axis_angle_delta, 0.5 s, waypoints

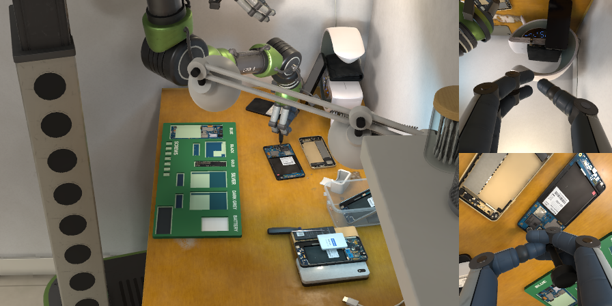R 432 -13 52, -10 -9 -99, -72 -68 13, 0, tips 0 4 125, 12 -2 128, -12 3 128. L 438 165 302, 71 -29 -64, 35 94 -4, 4, tips 0 11 146, 12 -10 147, -12 -10 147. Base. Camera -116 -1398 1054, 23 78 -58, 96 -28 0

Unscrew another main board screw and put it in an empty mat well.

right position: -0.1 -0.1 -0.3; rotation: -0.85 -0.10 0.51 0.1; gripper: 0.0; thumb: 0.0 1.4 -1.3; index: 0.0 -1.5 -1.0; middle: 0.0 -1.2 -0.8
left position: -0.1 0.0 0.0; gripper: 0.5; thumb: 0.0 0.1 0.0; index: 0.0 0.0 0.0; middle: 0.0 0.0 0.0
base: 0.0 0.0 0.0
